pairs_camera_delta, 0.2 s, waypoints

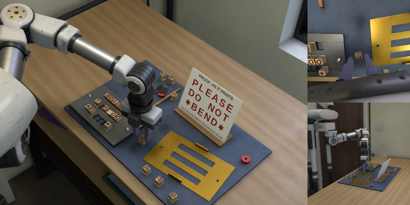R -35 94 1287, 0 70 72, 83 39 -39, 30. Base. Camera 1036, 0 -70 -72

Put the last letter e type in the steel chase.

position x=+0 y=+8 z=+9 rotation rx=+0.0 ry=+0.2 rz=+0.2 | base forward=+0 left=+0 turn_left=+0.0
